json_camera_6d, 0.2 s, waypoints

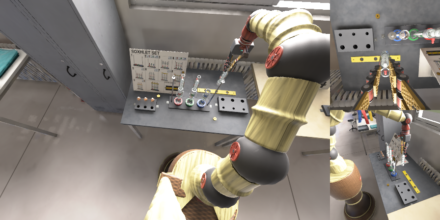R 400 -266 797, 1 41 91, -99 -9 5, 19. Base. Camera 1736, 0 -41 -91
{"arm": {"position": [0.400, -0.266, 0.797], "rotation": [-0.102, 0.907, -0.407, -0.995, -0.090, 0.049], "gripper": 0.019}, "base": [0.000, 0.000, 0.000]}

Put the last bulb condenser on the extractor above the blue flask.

{"arm": {"position": [0.358, -0.259, 0.766], "rotation": [-0.103, 0.906, -0.412, -0.995, -0.093, 0.044], "gripper": 0.014}, "base": [0.000, 0.000, 0.000]}
